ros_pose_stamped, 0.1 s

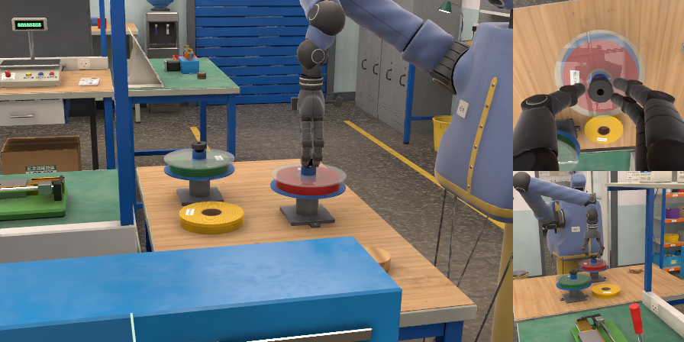R 590 -58 171, -1 0 -100, 19 98 0, 46, tips 0 -35 176, 15 34 178, -15 33 179. Camera 1161 1610 676, -24 -92 -30, -97 25 1
pose: {position: {x: 0.5896, y: -0.0583, z: 0.1715}, orientation: {x: -0.094, y: -0.996, z: 0.002, w: 0.003}}
gripper: {position: 0.0457}
thumb: {thumb_x: 0.0000, thumb_y: -0.0346, thumb_z: 0.1764}
index: {index_x: 0.0152, index_y: 0.0339, index_z: 0.1776}
middle: {middle_x: -0.0152, middle_y: 0.0332, middle_z: 0.1786}

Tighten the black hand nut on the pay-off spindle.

pose: {position: {x: 0.5910, y: -0.0584, z: 0.1717}, orientation: {x: 0.119, y: -0.993, z: 0.002, w: 0.003}}
gripper: {position: 0.0455}
thumb: {thumb_x: 0.0000, thumb_y: -0.0341, thumb_z: 0.1764}
index: {index_x: 0.0152, index_y: 0.0340, index_z: 0.1776}
middle: {middle_x: -0.0152, middle_y: 0.0328, middle_z: 0.1786}
